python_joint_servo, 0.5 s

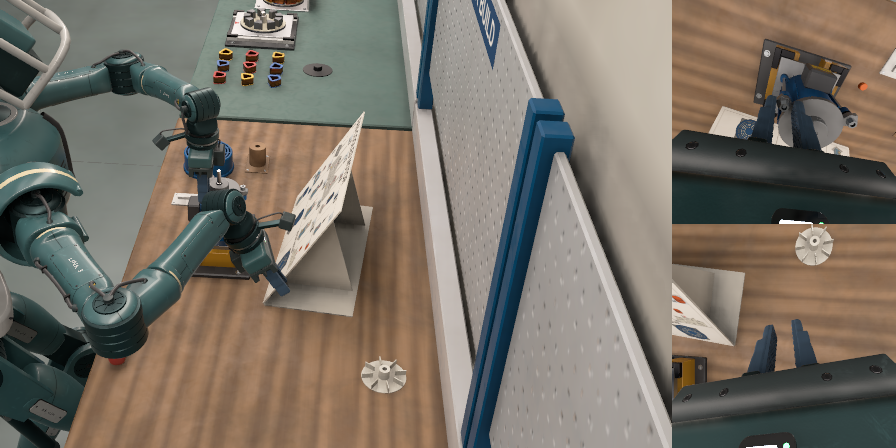R joints 90 88 -83 125 -110 79 56, 427 -403 184, 47 -15 -87, -29 -96 0, 20. L joints 93 4 -81 86 -88 99 -126, 417 -62 187, 0 0 -100, 48 88 0, 20. Torso joints 335. Base. Camera -164 -1517 1211, 44 69 -57, 86 -50 6
right.servo_j([1.566, 1.537, -1.441, 2.190, -1.925, 1.373, 0.974])
right.gripper.move(0.020)
left.servo_j([1.619, 0.063, -1.421, 1.500, -1.529, 1.727, -2.194])
left.gripper.move(0.020)
torso.move(0.335)
base.move(0.000, 0.000, 0.000)

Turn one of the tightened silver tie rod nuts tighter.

right.servo_j([1.569, 1.537, -1.438, 2.189, -1.921, 1.378, 0.972])
left.servo_j([1.628, 0.065, -1.421, 1.500, -1.521, 1.725, -1.280])
torso.move(0.334)
